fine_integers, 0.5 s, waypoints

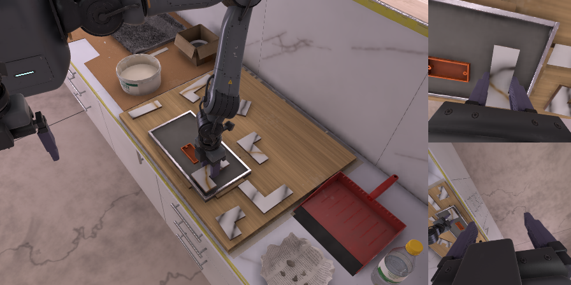R 318 34 485, 0 0 -100, 0 -100 0, 94. L 171 449 59, 0 0 -100, 98 22 0, 39. Base. Camera 805 187 975, -60 26 -76, 40 92 0
31841,3411,48500,31410,12,4,9400,17106,44947,5931,-19580,-24530,28,3920,0,0,0

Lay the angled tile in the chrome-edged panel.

31850,3436,48475,31412,11,3,9400,17344,44816,4490,-19592,-24530,33,2906,-17,0,1
